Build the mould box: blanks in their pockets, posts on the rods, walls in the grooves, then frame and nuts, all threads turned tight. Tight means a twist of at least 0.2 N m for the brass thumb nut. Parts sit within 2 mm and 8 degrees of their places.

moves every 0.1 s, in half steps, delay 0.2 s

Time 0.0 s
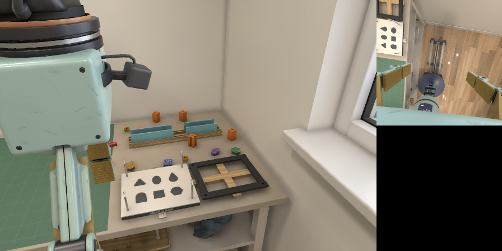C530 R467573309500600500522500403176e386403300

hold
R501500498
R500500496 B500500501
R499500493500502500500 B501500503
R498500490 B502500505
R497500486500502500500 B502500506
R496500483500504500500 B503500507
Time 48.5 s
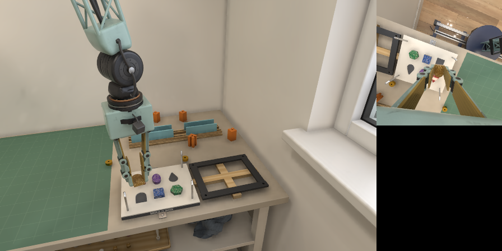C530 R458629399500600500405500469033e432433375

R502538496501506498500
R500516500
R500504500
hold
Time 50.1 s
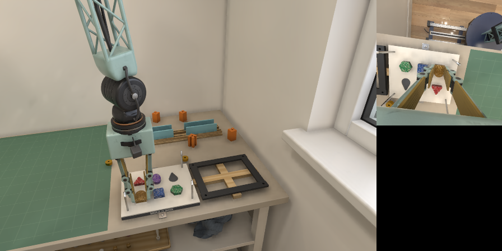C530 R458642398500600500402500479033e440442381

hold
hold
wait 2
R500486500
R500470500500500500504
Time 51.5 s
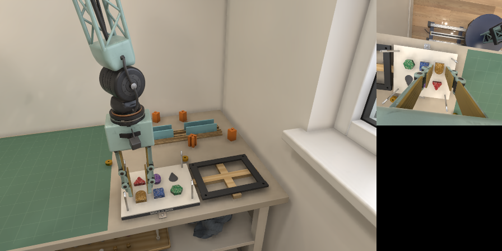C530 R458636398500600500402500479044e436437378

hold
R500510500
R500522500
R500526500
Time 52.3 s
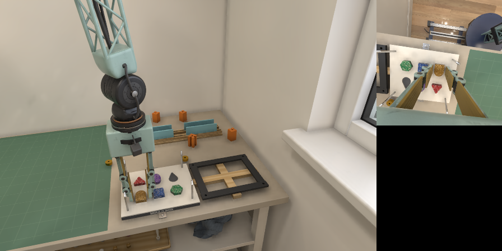C530 R458641398500600500402500479044e439442381

R500500500500500500460
R500500500500500500460
R500500500500500500460
hold
R500500500500500500466
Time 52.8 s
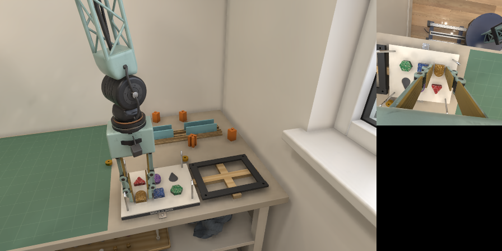C530 R458642398500600500402500479034e439442381

hold
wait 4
R500488500
R500476500
R500474500
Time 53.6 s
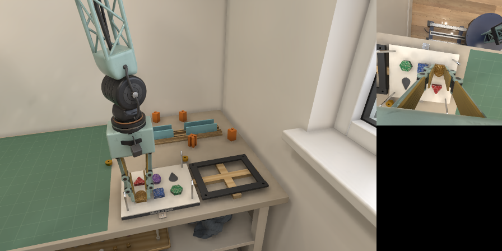C530 R458641398500600500402500479033e439441380

R500486500
R501502498
R501516498
R500514500
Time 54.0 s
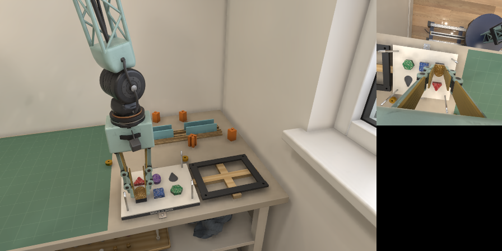C530 R458637398500600500402500479033e437439379

hold
hold
hold
R500500500498502499500
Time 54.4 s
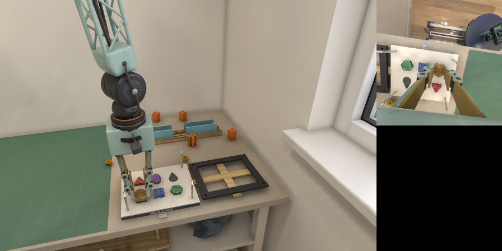C530 R458639398500600500402500479033e438440380

R502502501494502498500
R501506503
R501510503496500500500
R500512500
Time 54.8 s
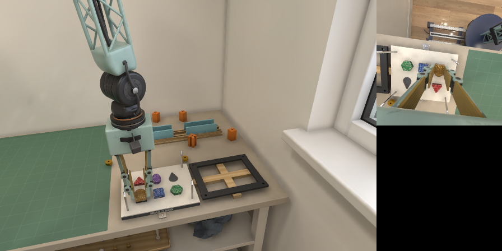C530 R458640398501600498402500479033e437441381

R498514499
hold
hold
hold
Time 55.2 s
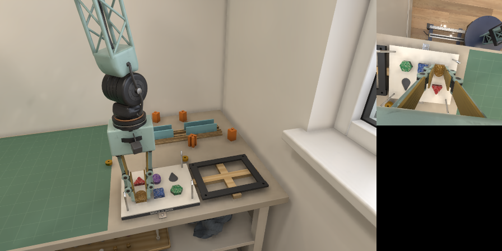C530 R458642398500600497402500479033e438442382

R500498500
R500490500
R500490500
hold
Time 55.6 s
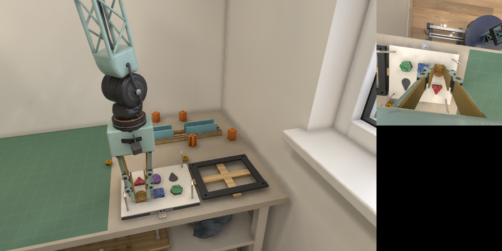C530 R458641398500600496402499480033e438441382

R500500500
hold
hold
hold
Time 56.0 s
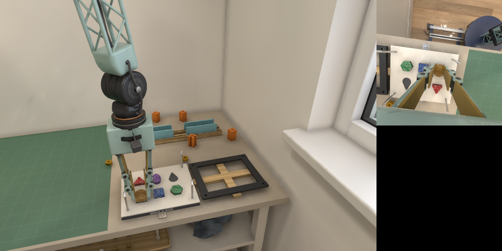C530 R458640398500600497402500480033e437441382

R500504500
R500508500
R500512500
R501510498
R501506498
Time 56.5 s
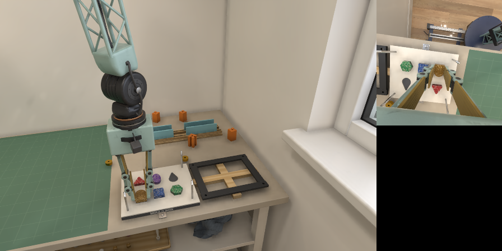C530 R458641398500600497402500479033e438442383

R501506498498500499500
hold
hold
R500496500
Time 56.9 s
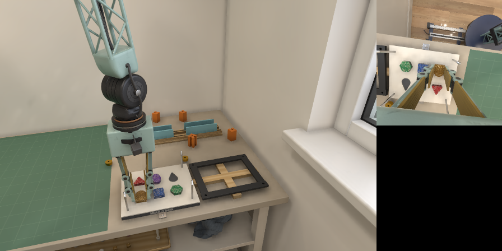C530 R458642398501600497402500479033e438442383

R500490500
R500490500
hold
hold
